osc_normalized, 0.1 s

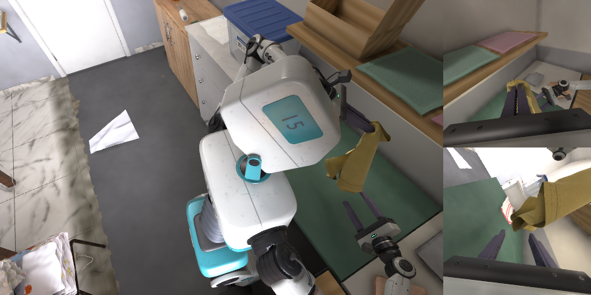R 457 -96 578, 16 97 -19, 55 8 83, 65. L 426 0 895, 72 -48 -50, -55 -83 0, 3. Base. Camera -99 -321 1452, 14 57 -81, 96 -29 -4

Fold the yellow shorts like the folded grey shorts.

[0.004, 0.057, -0.013, 0.000, 0.000, 0.000, -0.02, 0.000, 0.000, 0.000, 0.000, 0.000, 0.000, 1.00, 0.000, 0.000, 0.000]
